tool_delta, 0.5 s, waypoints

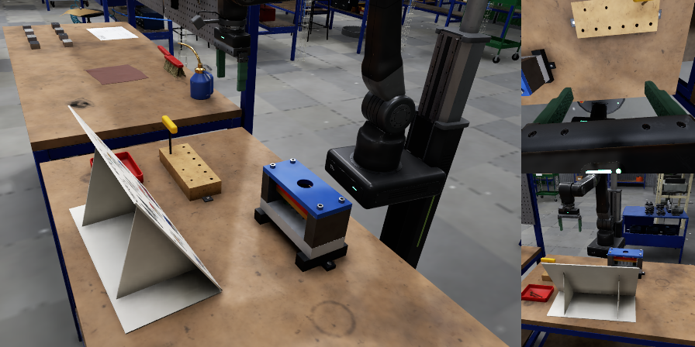R -55 342 1044, 0 100 0, -51 0 86, 104. Base. Camera 624, 3 51 86, 100 -6 0

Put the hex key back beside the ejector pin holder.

done
